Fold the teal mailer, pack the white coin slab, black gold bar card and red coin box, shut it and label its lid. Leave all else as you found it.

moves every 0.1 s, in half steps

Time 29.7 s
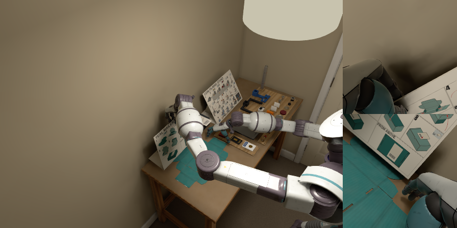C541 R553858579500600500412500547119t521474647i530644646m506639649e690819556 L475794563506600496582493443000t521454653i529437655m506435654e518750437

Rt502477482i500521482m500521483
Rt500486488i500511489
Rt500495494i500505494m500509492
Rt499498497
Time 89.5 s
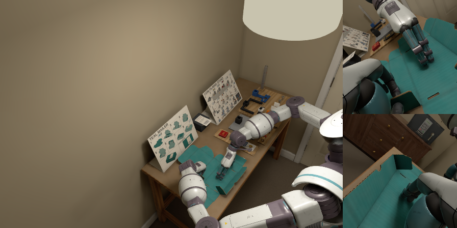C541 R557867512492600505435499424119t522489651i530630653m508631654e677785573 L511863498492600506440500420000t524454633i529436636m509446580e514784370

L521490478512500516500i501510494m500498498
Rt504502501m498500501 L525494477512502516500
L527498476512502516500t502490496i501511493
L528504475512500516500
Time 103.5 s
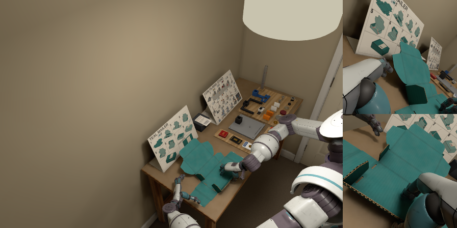C541 R563866495505600497426506567072t522542652i530630653m506639653e666810558 L499861475582541540544500410119t521544630i530340631m506340631e527801346

Rt499505498
hold
L502504509
L511512530e507528520
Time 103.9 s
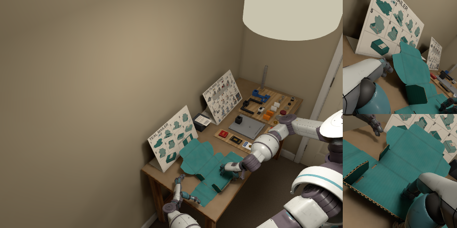C541 R563866495505600496426506567068t521546651i530630653m506640653e666810558 L500861475582541540544500410119t521544630i530340631m506340631e527801346

L520520552500502500500e510540534
L527526562
L531524564500502500500
L545516565
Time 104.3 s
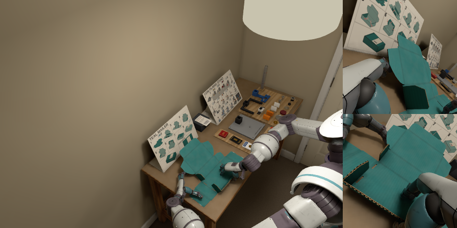C541 R563866495505600496426506567067t521547651i530630653m506640653e666810558 L504865486583540539543500410119t521544630i529340630m506340631e529808354

L560508554
L564500515e505496476
L561500475
L556498452i501501500
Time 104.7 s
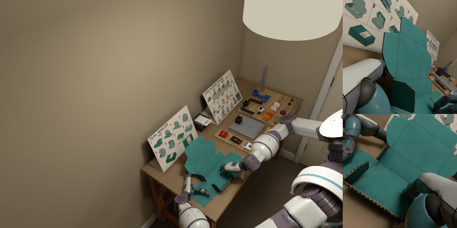C541 R563866495505600496426506567067t522547651i530630653m506639653e666810558 L518866489583541539542500409119t521544630i529340630m506340631e530809351

L556498452500498500500
L553496463500492500500
L549496477499482499500
L546500491500472500500e534502437
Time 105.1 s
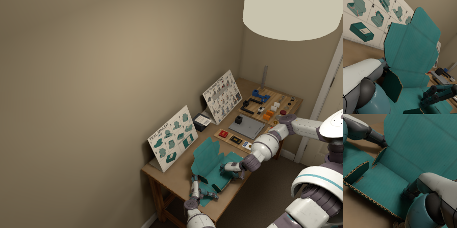C541 R563866495505600496426506567067t521547651i530630653m506639653e666810558 L528865483579541546550499414119t521544630i530340630m506340631e534806338

L540500499500470500500e538512447
L524502503501480499500e527512467
Le511504488
L500502503i502501502
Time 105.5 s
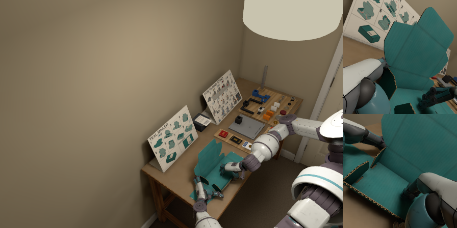C541 R563866495505600496426506567067t521547651i530630653m506639653e666810558 L532865483573540555561499420119t521544630i529340629m506340631e539807331

Li502501502
Li502502502
Lt500499501i501502502m500501501
L500502503500500503500t500495503i500502501m500504504
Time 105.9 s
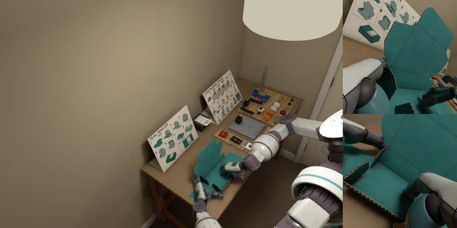C541 R563866495505600496426506567067t521547651i530630653m506639653e666810558 L532865483573540555561499420119t521544630i530339630m506340632e539807331

L500500503498498504500t500493508i500501501m500508508
L497500503497496506500t500490510m500510510
L497500503497494506500t500488510m500511510
L497500503497494506500t500488508m500511509
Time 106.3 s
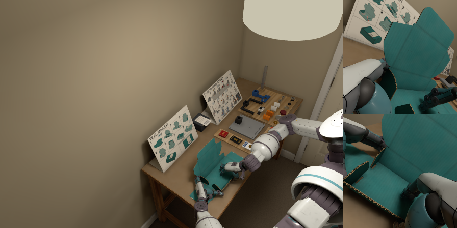C541 R563866495505600496426506567067t521547651i530630653m506639653e666810558 L531865484571543556563499422119t521534640i529339630m506350642e538805330

L497500503497494506500m500511508
L496500504497494506500t501500502i501503502m500501500
Rt501503499 L496500504497492506500t501503497i501505503m500501498
Rt501505499 L497500503497492506500t501501498i501506505m500503499
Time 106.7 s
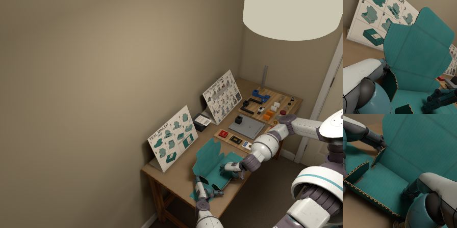C541 R563866495505600496426506567066t521548650i530630653m506639653e666810558 L531865484567546558566499425119t521533642i529342632m506354645e537802330

Rt501506499 L497500503497492506500t501497500i501504503
Rt501505500 L498500504497494506500t501495503i501502502
L498500504496494504500i501501500
L497500506496494504500i501500500
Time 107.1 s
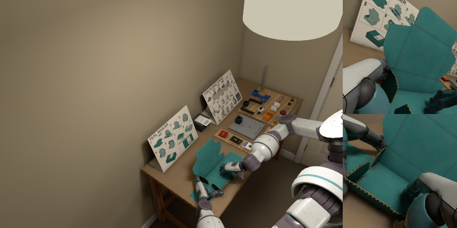C541 R563866495505600496426506567063t522551651i530630653m506639653e666810558 L530865484563549560569499428119t520532641i529345634m506356646e535798330

L497500506497492506500t502496502
L497500506497492506500t502495503m500502501
L498500504497492506500t503493503i501501501m500503501
L496500504498494504500t503492504i501502502
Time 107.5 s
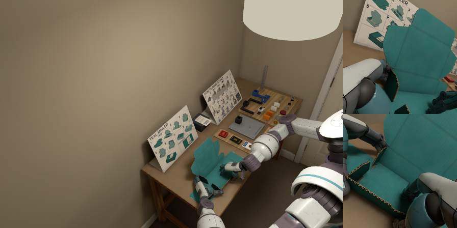C541 R563866495505600496426506567062t522552651i530630653m506639653e666810558 L530865484560552561572499430119t520532642i529345634m506357646e531793330

L496500501t503491504i501502502m500503501
L494500500t503491504i501503502m500504501
L496500498t502491505m500504502
L494502500t501492504i501503502m500505502
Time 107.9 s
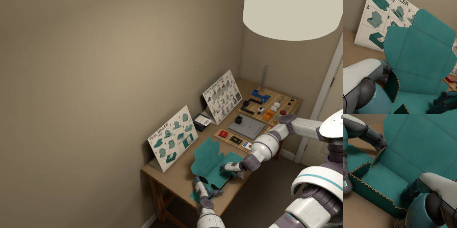C541 R563866495505600496426506567061t522553650i530630653m506639653e666810558 L529864484559553561572499431119t522527644i529347636m506359647e531793330

L493502498t501491504i501503502m500505502
Lt500490503m500506501
L496502498t500490503i500503502m500506501
Lt499490504i500504503m500507502
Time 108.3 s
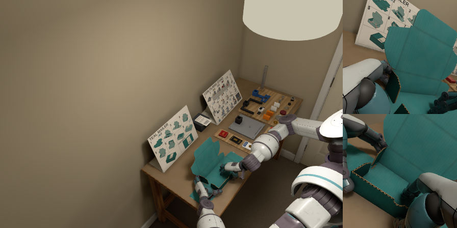C541 R563866495505600496426506567061t522553650i530630653m506639653e666810558 L529865484559553562572500431119t523522645i529349637m506360648e532793330

Lt499490504i500504503m500508503
Lt498490504i500505503m500509503
Lt498488504i500505503m500509503
Lt498488503i500505503m499510502
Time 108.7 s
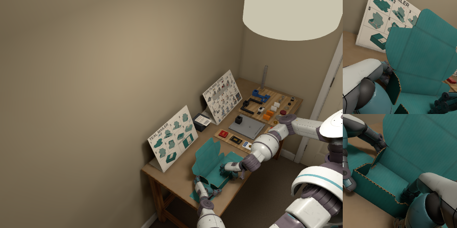C541 R563866495505600496426506567061t522553650i530630653m506639653e666810558 L528864484558553562573500431119t523518648i529352640m507362650e532793330

Lt498487503i500505503m499511502
Lt498487504i500505503m499512503
L497502500t498486504m500513503
L494502497t498484504i500504502m500513503
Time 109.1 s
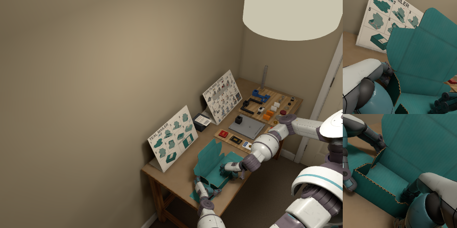C541 R563866495505600496426506567061t522553650i530630653m506639653e666810558 L528864484558553562573501432119t522517648i529356642m507364651e532793329

L493502495t498482504i500504502m500514503
Lt498481504i500504502m499515503
Lt498480504m499517503
L493504498t498479504i500503502m499518503
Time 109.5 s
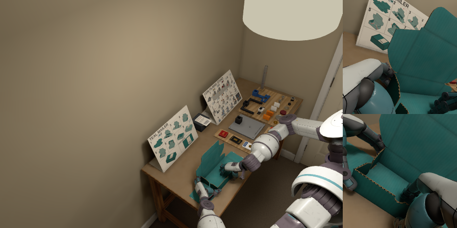C541 R563866495505600496426506567061t522553650i530630653m506639653e666810558 L528864483558553562573501432119t522514649i529360644m507364652e532793329

Li500512505m499516503
Lt498479503i500513505m499517503
Lt497477503i500512504m499519503
Lt497474504i500511504m498519503
Lt497472504i500511504m498519503
Lt497472504
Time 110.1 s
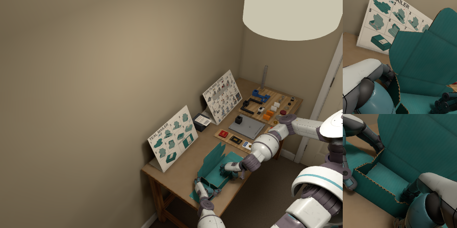C541 R563866495505600496426506567061t522553650i530630653m506639653e666810558 L528864483557553563573501432119t523515650i529367648m507367653e533794328

R499506501t500463503i500476501m499469500
R491490505493502493500t500460504i500480501m499465499
R488462505493504493500t499457502i500489500m500463499e484480506
R493428504t499471499i500506499m500492500e481466512 Lt497473504i500512504
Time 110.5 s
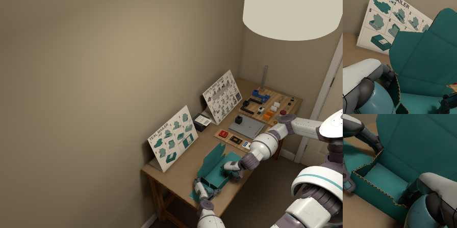C541 R562863496507600494427509568071t522516654i530610655m505606653e665809558 L528864483558553563573501432119t522514650i529366648m507366653e533794328

R499404499t499479499i500510500m500512502e479458516
R503402497t500484500i500511500m500520502e478460514
R500422500t500488499i500509500m500520500e481468512
R499458501t500490498m500515500 Li501514503
